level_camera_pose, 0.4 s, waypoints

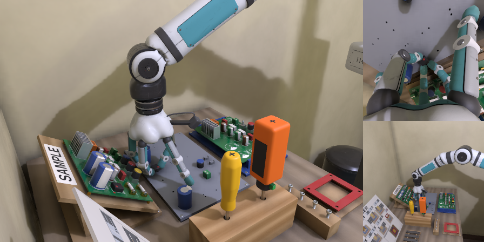R -75 402 557, 0 100 0, -84 0 -55, 19, tips 0 -16 146, 102 -33 139, 10 15 146, -10 15 146, -106 -35 135. Base. Camera 420, -1 45 89, 100 3 0
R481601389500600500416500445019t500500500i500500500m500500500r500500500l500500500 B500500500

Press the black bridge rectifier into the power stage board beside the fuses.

R481597389500600500416500446004t500510495i498500501m497493497r504492496l509503507
